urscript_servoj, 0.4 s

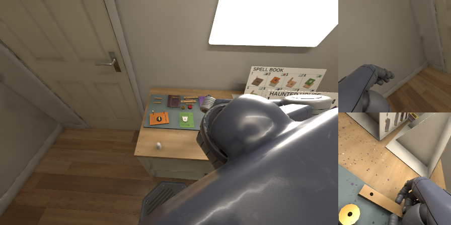R joints 106 82 -126 106 49 -90 149, 170 -529 6, 0 0 -100, -70 -71 0, 9, tips 17 31 105, 18 67 107, 6 44 71, -10 40 63, -21 39 57. L joints 96 46 -25 136 68 -110 27, 309 392 299, 35 -11 -93, -84 -48 -25, 96, tips 15 12 123, 21 -106 124, 4 -106 125, -13 -107 122, -28 -104 102. Torso joints 573. Base. Head -41 52. Camera 87 -51 628, 47 -41 -79, -66 -75 0
servoj([1.8456, 1.4291, -2.1912, 1.8454, 0.8507, -1.5693, 2.5929]) # right
rq_move(231) # right
set_thumb([0.017, 0.031, 0.105]) # right
set_index([0.018, 0.067, 0.107]) # right
set_middle([0.006, 0.044, 0.071]) # right
set_ring([-0.010, 0.040, 0.063]) # right
set_little([-0.021, 0.039, 0.057]) # right
servoj([1.6742, 0.8115, -0.4317, 2.3790, 1.1885, -1.9199, 0.4718]) # left
rq_move(0) # left
set_thumb([0.015, 0.012, 0.123]) # left
set_index([0.021, -0.106, 0.124]) # left
set_middle([0.004, -0.106, 0.125]) # left
set_ring([-0.013, -0.107, 0.122]) # left
set_little([-0.028, -0.104, 0.102]) # left
set_torso([0.573])
set_base([0.000, 0.000, 0.0000])
set_head([-0.7202, 0.9021])

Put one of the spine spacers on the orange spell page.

servoj([1.8447, 1.4346, -2.1836, 1.8521, 0.8565, -1.5763, 2.5920]) # right
rq_move(245) # right
set_thumb([0.018, 0.033, 0.105]) # right
set_index([0.018, 0.061, 0.106]) # right
set_middle([0.006, 0.044, 0.066]) # right
set_ring([-0.010, 0.040, 0.059]) # right
set_little([-0.020, 0.039, 0.054]) # right
servoj([1.6741, 0.8109, -0.4323, 2.3785, 1.1876, -1.9194, 0.4710]) # left
set_head([-0.7190, 0.9020])
